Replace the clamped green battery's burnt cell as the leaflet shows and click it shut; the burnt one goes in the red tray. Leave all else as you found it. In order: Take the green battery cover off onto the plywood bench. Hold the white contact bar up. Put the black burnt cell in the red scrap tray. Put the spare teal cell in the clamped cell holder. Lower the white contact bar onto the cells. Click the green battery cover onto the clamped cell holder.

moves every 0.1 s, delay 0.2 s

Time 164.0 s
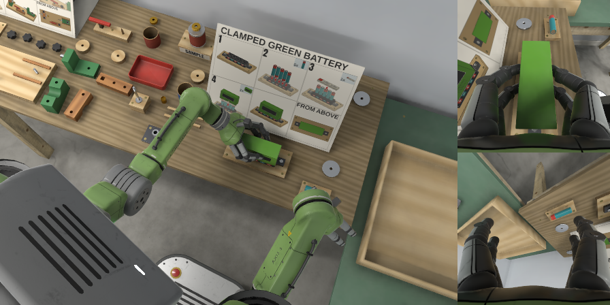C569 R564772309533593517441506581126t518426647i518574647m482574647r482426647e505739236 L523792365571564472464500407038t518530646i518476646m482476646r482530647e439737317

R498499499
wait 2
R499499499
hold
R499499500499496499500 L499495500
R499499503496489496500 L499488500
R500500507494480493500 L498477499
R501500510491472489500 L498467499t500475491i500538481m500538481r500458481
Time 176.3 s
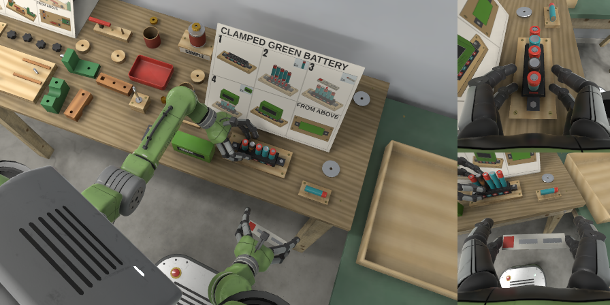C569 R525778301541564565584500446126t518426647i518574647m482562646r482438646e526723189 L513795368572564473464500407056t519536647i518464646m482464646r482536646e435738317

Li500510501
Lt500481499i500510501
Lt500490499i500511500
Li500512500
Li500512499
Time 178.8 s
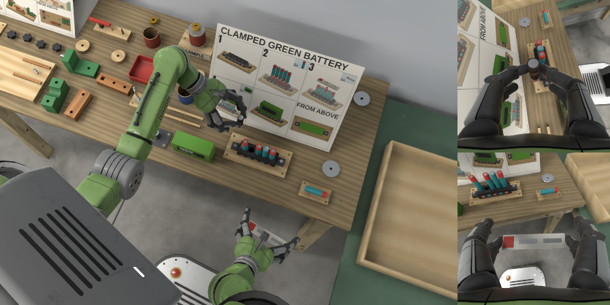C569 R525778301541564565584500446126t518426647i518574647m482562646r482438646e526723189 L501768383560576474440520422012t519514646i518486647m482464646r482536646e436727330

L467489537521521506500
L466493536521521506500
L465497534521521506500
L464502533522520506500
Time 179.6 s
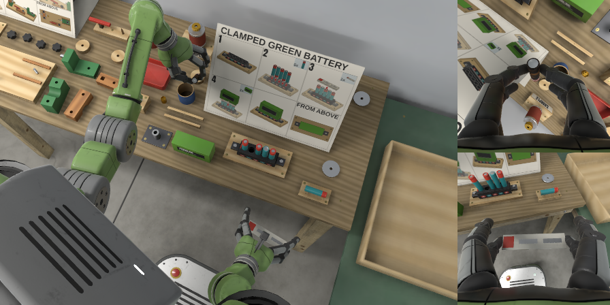C569 R525778301541564565584500446126t518426647i518574647m482562646r482438646e526723189 L471765416536593498407536493012t520514646i518486647m482464646r482536646e431721343

L461523523522520506500
L461525522522520505500
L460526521522521505500
L461526521521520506500
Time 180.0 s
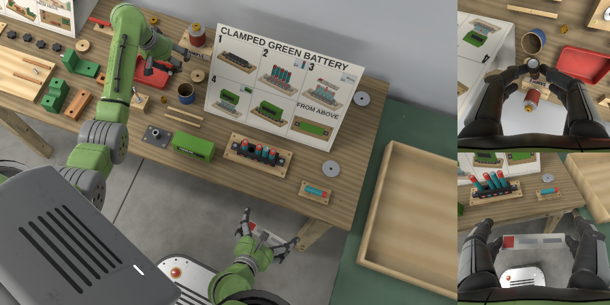C569 R525778301541564565584500446126t518426647i518574647m482562646r482438646e526723189 L454774428531593517409524533012t520514646i518486647m482464646r482536646e425727341

L465525519520518505500
L474520513515513504500
L484515508510507503500
L493508503506503501500
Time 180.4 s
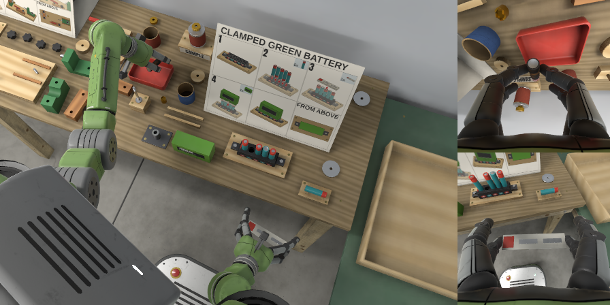C569 R525778301541564565584500446126t518426647i518574647m482562646r482438646e526723189 L439785437533588534422505562012t520514646i518486647m482464646r482536646e418730339

hold
hold
hold
hold
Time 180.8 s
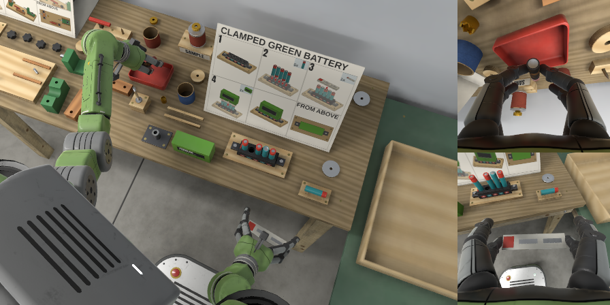C569 R525778301541564565584500446126t518426647i518574647m482562646r482438646e526723189 L436788439533586538425500566012t520514646i518486647m482464646r482536646e417731338

hold
L501499499
hold
hold
hold
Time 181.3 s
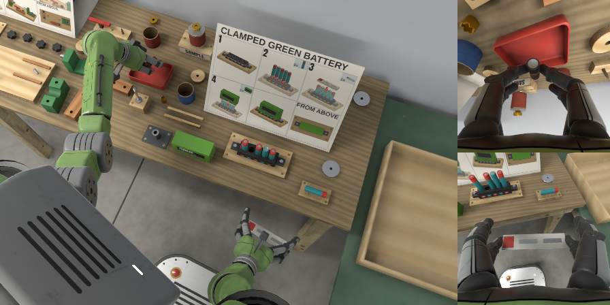C569 R525778301541564565584500446126t518426647i518574647m482562646r482438646e526723189 L436788439533586538424500565012t520514646i518486647m482464646r482536646e418731338

L500505499
L500512499
L500518499
L500521499
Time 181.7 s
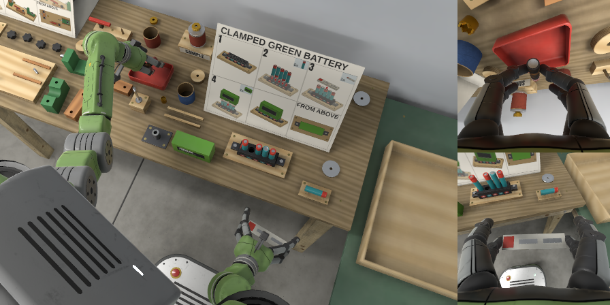C569 R525778301541564565584500446126t518426647i518574647m482562646r482438646e526723189 L436790439533586538424500565012t520514646i518486647m482464646r482536646e418731338

L500518499
L500511499
L500505498
hold
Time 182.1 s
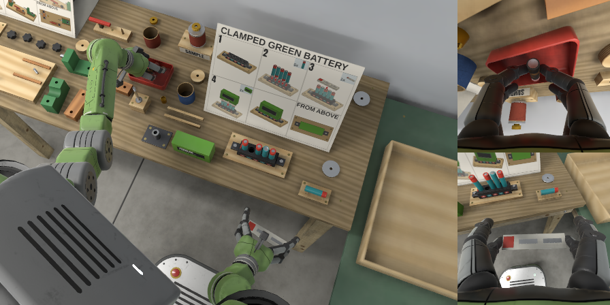C569 R525778301541564565584500446126t518426647i518574647m482562646r482438646e526723189 L436798439533586538424500565012t520514646i518486647m482464646r482536646e418730339

hold
hold
L500500499t499499500i500501499
Li500501500
Lt500501500i500499500m500499500r500501500
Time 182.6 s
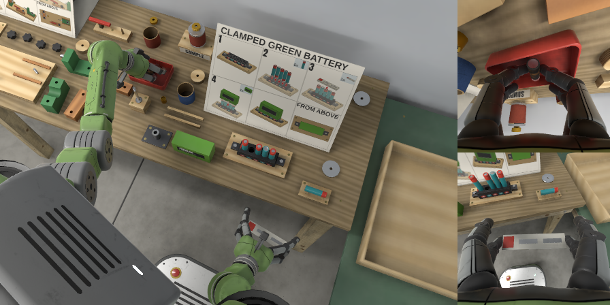C569 R525778301541564565584500446126t518426647i518574647m482562646r482438646e526723189 L436799439533586538424500565013t520514646i518486647m482464646r482536646e418730339

L500497499m500498500r500502500
L500488499t501501499i500500499m500499500r500501500
L500477499m500501500r500499500
L502468497500501500500m500503500r500497500
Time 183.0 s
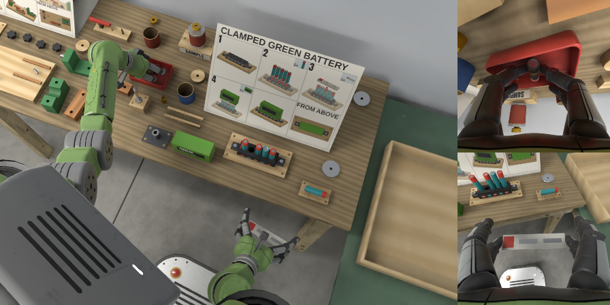C569 R525778301541564565584500446126t518426647i518574647m482562646r482438646e526723189 L436798439533586538424500565016t519516647i518484648m482463646r482537646e418731339

L507464494500502500500t500502500i500498500m500504500r500496500
L519470487500505499500t499507500i500493500m500504500r500496500
L531479479500509498500i500492500m500504500r500496500
L540484474500511497500m500505500r500495500
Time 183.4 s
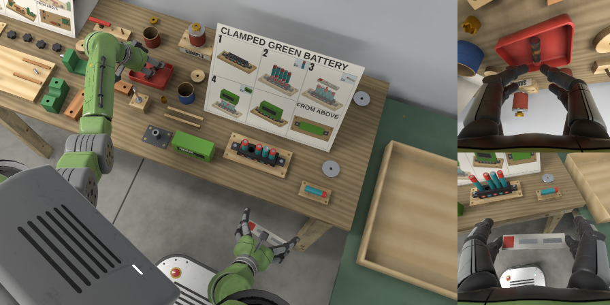C569 R525778301541564565584500446126t518426647i518574647m482562646r482438646e526723189 L439785438534586538426499567018t520518646i518483647m482466646r482535646e419732336

L544485472500512497500m500505500r500495500
L546486471500513497500m500505500r500495500
L546486470500513497500t500501501m500505501r500495500
L545486470500513497500m500504501r500495500
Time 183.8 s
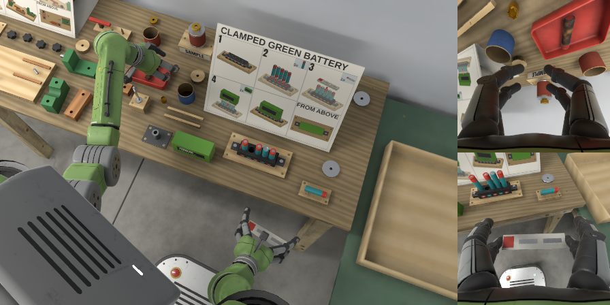C569 R525778301541564565584500446126t518426647i518574647m482562646r482438646e526723189 L456778426542585533437501578031t519523646i518476647m482471646r482529647e424736329

L544487470500513496500m500503500e511507491
L544488469500513496500
L545490468500513497500
L545490468500514497500
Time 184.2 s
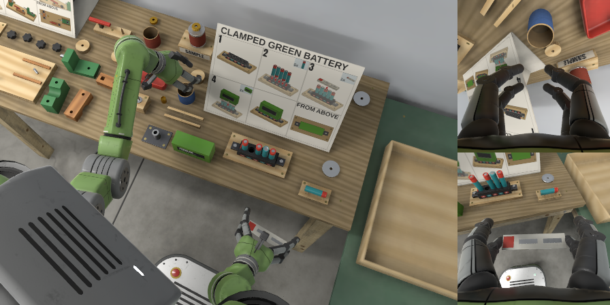C569 R525779301541564565584500446126t518426647i518574647m482562646r482438646e526724189 L475772413551582525453503588032t519524647i518476647m482475647r482524646e428739324

L544493466500513497500
L543495466501513497500
L542497465501513496500
L541499464500513496500
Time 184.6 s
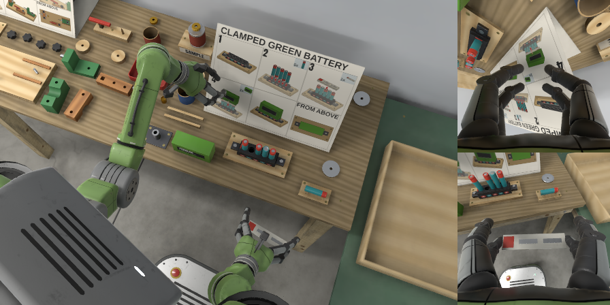C569 R525778301541564565584500446126t518426647i518574647m482562646r482438646e526724189 L492769401557581516468503595032t519524647i518476647m482476646r482524646e432739321

L540501463500512497500
L539503463500512497500
L539504463500512497500
L538506462500512497500
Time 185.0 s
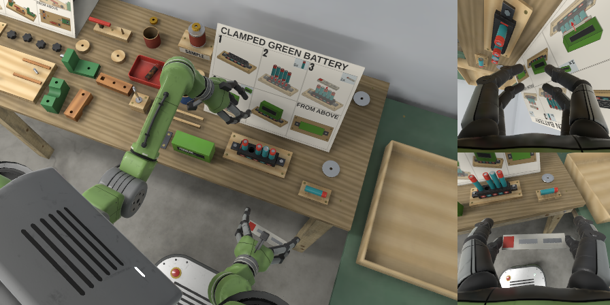C569 R525778301541564565584500446126t518426647i518574647m482562646r482438646e526724189 L513768383563578505488503599032t519524647i518476647m482476646r482524646e437741315

L537507462501512497500
L536509461501511497500
L536509461500511497500
L536509461500512497500
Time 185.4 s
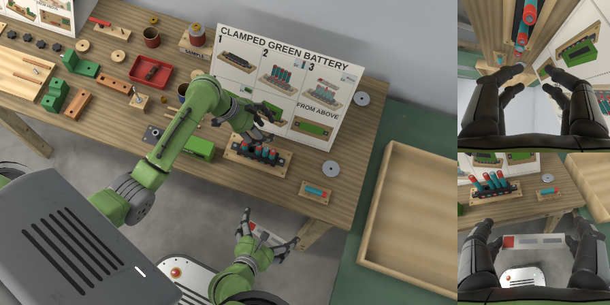C569 R525778301541564565584500446126t518426647i518574647m482562646r482438646e526724189 L530771366565575494506502600032t519524647i518476647m482476646r482524646e442741311

L536509462501512497500
L536509462501511497500
L534510463500510497500
L529515468500509497500
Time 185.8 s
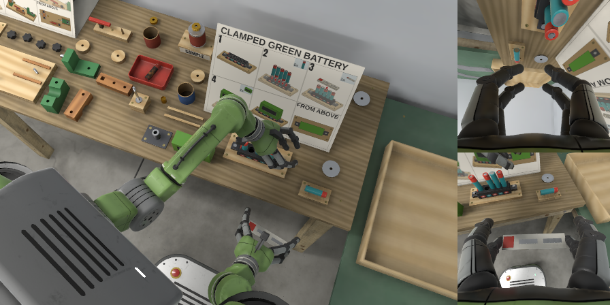C569 R525778301541564565584500446126t518426647i518574647m482562646r482438646e526724189 L546776349566573483524501597032t519524647i518476647m482476646r482524646e448741309

L522521476500507498500
L513523487
L505520496500501499500
L500512500
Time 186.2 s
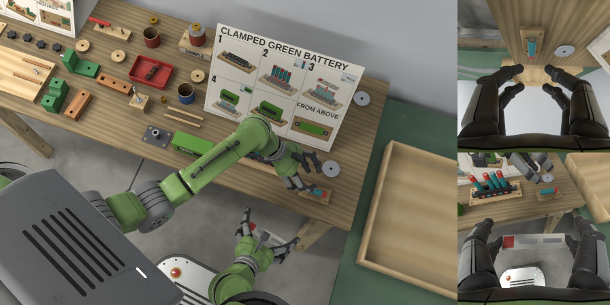C569 R526778301541564565584500446126t518426647i518574647m482562646r482438646e526724189 L558783336565571475535500594032t519524647i518476647m482476646r482524646e454739308

L498504500
hold
hold
hold
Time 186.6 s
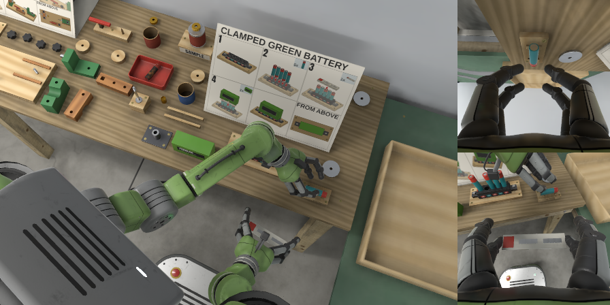C569 R525778301541564565584500446126t518426647i518574647m482562646r482438646e526724189 L559788336566571475536500593032t519524647i518476647m482476646r482524646e454739308

hold
L498499500
hold
L498499500
hold
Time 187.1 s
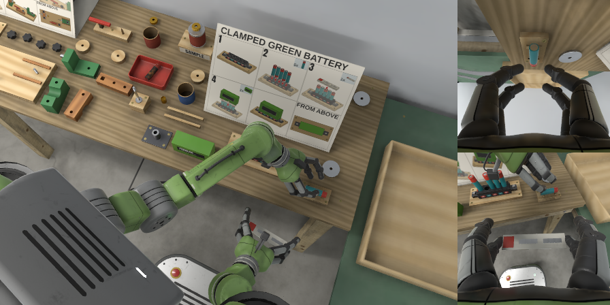C569 R526779301541564565584500446126t518426647i518574647m482562646r482438646e526724189 L559788336566571475536500593032t519524647i518476647m482476646r482524646e454739308

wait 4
L503505498
L508511496
L509514495
L507516495
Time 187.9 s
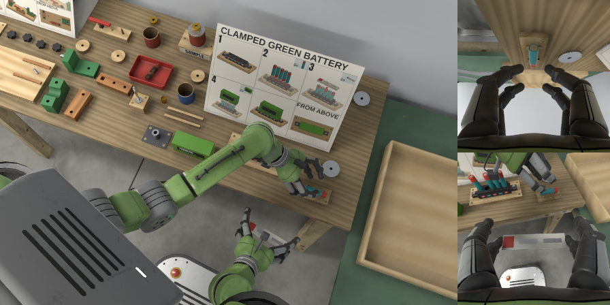C569 R525778301541564565584500446126t518426647i518574647m482562646r482438646e526724189 L560790335566571475536500593032t519524647i518476647m482476646r482524646e456739308

L504514497
L501511498
L499505499
hold
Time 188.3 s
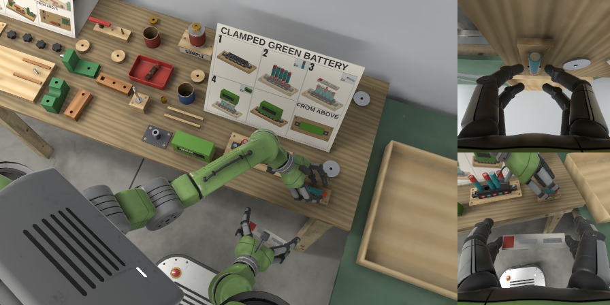C569 R526779301541564565584500446126t518426647i518574647m482562646r482438646e526724189 L563796334566571475536500593032t519524647i518476647m482476646r482524646e458737309

hold
L499499500
Lt500489500i500509500m500490500r500511500
Li500510500m500488500r500512500
Li500510500
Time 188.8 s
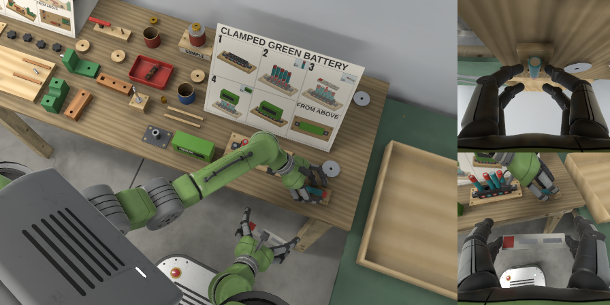C569 R525778301541564565584500446126t518426647i518574647m482562646r482438646e526724189 L563798334566571475536500593032t519524647i518476647m482476646r482524646e458737309

hold
Lt499495498i500505499
Lt499493498i500507498
Lt499491497i500510497
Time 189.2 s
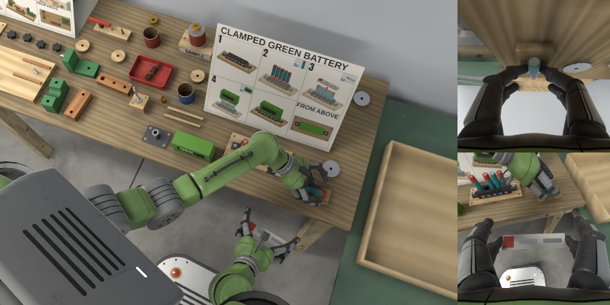C569 R526779301541564565584500446126t518426647i518574647m482562646r482438646e526724189 L563798334566571475536500593015t519515647i518484647m482464646r482535646e458737309

Lt499490496i500512496
Lt500490496i500514495
Li500516494
hold
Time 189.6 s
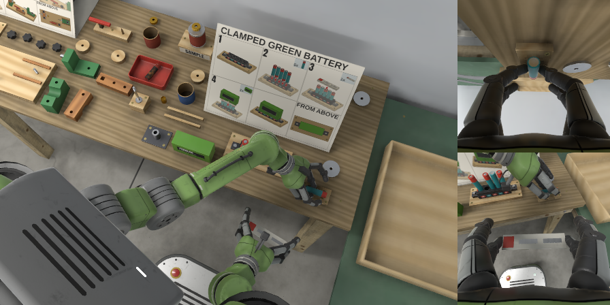C569 R526779301541564565584500446126t518426647i518574647m482562646r482438646e526724189 L563798334566571475536500593013t517513647i518484647m482464646r482536646e458737309

hold
L498490499
L498480499500499500500
L497472501498498500500
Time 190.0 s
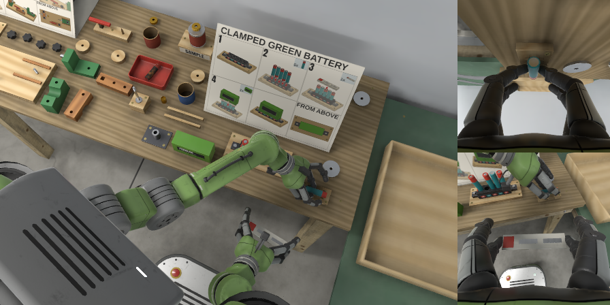C569 R526778301541564565584500446126t518426647i518574647m482562646r482438646e526724189 L563797334566571475536500593013t518513647i518485647m482464646r482536646e458738309

L496469502495495501500
L492475505490490503500
L487482508485486505500
L484484510482482506500
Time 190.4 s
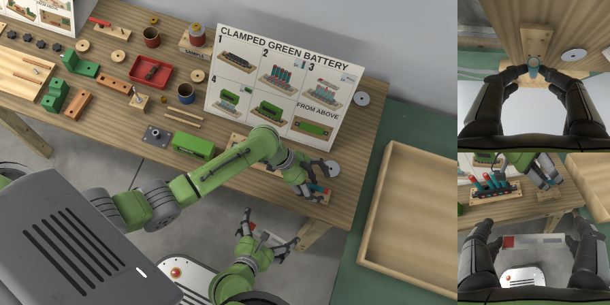C569 R525778301541564565584500446126t518426647i518574647m482562646r482438646e526724189 L562785334566571475530505595013t518513647i518485647m482464646r482536646e455738308

L483484510480480507500
L483484510479480507500
L483484510479480507500
L483486510479480507500
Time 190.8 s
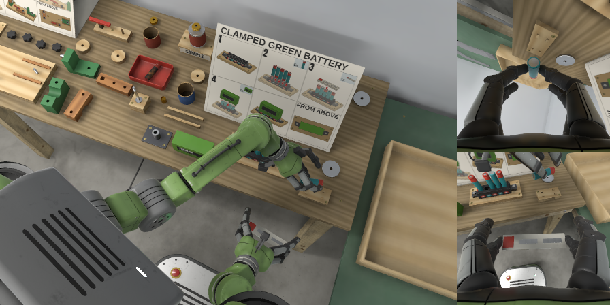C569 R526779301541564565584500446126t518426647i518574647m482562646r482438646e526724189 L556779339566570475501534594013t518513647i518485647m482464646r482536646e452739309

L483486510479480508500
L482488511480479508500
L483488511480479507500
L482489510479480507500
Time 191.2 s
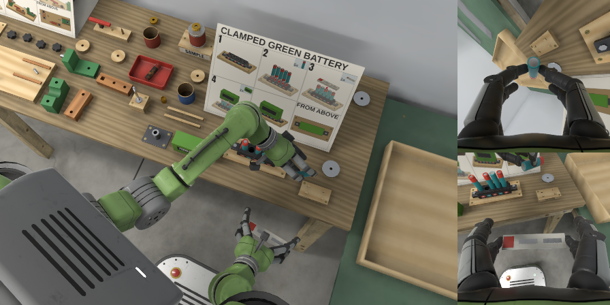C569 R525778301541564565584500446126t518426647i518574647m482562646r482438646e526724189 L549773344566570473469559575013t518513647i518485647m482464646r482536646e449738310

L482490510479480508500
L483492510480480508500
L483493511480479508500
L482494511480479508500
